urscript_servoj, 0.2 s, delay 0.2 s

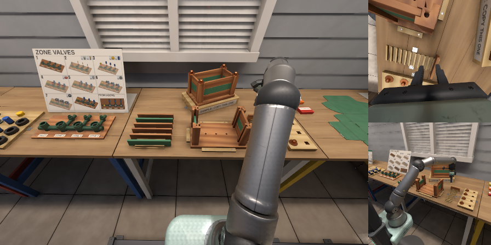R joints 16 44 -15 60 11 78 40, 630 -262 969, 0 0 -100, 93 36 0, 30. Torso joints 432. Base. Camera 14 151 1446, 71 1 -71, 1 -100 0
servoj([0.2804, 0.7602, -0.2692, 1.0468, 0.1867, 1.3580, 0.6896])
rq_move(186)
set_torso([0.432])
set_base([0.000, 0.000, 0.0000])

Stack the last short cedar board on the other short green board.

servoj([0.3065, 0.9539, -0.3152, 0.8960, 0.2664, 1.3230, 0.9911])
